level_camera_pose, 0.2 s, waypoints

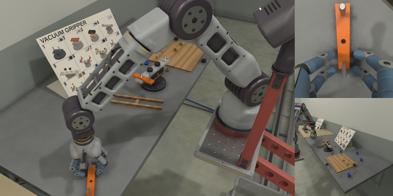R -187 727 494, 0 100 0, -99 0 -13, 34, tips 19 -24 147, 18 26 147, -18 24 147, -18 -25 147. Base. Camera 750, 0 65 76, 100 0 0
R453682374500600500401500487034t500500500i500500500m500500500r500500500 B500500500

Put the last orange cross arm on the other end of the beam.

R453684374499600500401499487025t500506500i500495500m500494500r500506500
